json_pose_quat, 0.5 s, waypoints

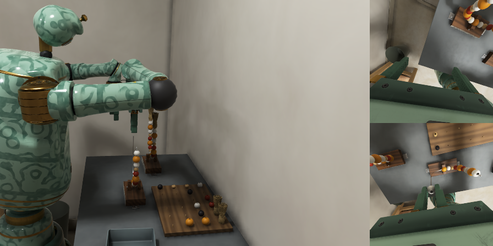R 381 0 241, 0 0 -100, -12 -99 0, 19. L 360 333 214, 0 -1 -100, 1 -100 1, 110. Base. Camera 123 -1173 583, 35 90 -25, 94 -35 6
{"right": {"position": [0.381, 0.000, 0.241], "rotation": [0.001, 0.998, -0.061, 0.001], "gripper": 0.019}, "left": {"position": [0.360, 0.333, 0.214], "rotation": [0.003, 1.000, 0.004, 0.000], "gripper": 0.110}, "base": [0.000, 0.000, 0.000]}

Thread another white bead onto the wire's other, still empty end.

{"right": {"position": [0.380, 0.001, 0.233], "rotation": [-0.001, 0.998, -0.061, 0.001], "gripper": 0.000}, "left": {"position": [0.360, 0.332, 0.215]}}
